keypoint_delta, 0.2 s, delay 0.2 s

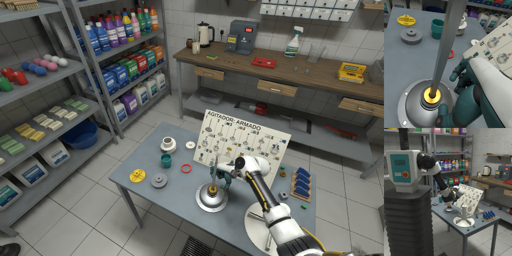R 112 747 454, -32 93 -20, -55 0 84, 30, tips 17 16 109, 16 79 112, 6 43 77, -10 40 66, -22 39 59. Base. Head -18 42. Camera 845, 0 67 74, 100 0 0

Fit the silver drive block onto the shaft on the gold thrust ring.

R500500500536500445464500555t499472514i507526513m498559548r500500500l500500500 B500500500
